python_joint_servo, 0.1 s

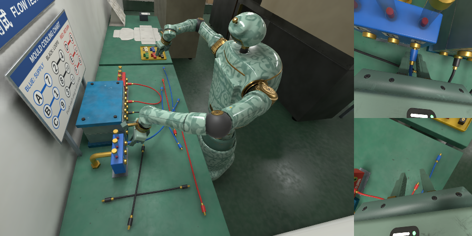R joints 140 81 -125 122 -147 111 -126, 444 -465 209, 30 -37 -88, -78 -63 0, 34. L joints 110 33 -120 81 -115 58 -140, 659 222 98, 45 -1 -89, 0 -100 1, 17. Torso joints 291. Base. Camera 584 699 790, -19 -65 -74, -98 19 9
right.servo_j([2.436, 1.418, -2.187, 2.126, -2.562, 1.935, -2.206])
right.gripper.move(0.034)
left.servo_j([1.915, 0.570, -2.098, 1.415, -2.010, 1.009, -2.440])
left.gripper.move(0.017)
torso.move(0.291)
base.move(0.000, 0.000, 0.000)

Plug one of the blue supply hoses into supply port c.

right.servo_j([2.430, 1.410, -2.187, 2.116, -2.555, 1.926, -2.202])
left.servo_j([1.894, 0.542, -2.085, 1.342, -1.988, 0.992, -2.480])
left.gripper.move(0.000)
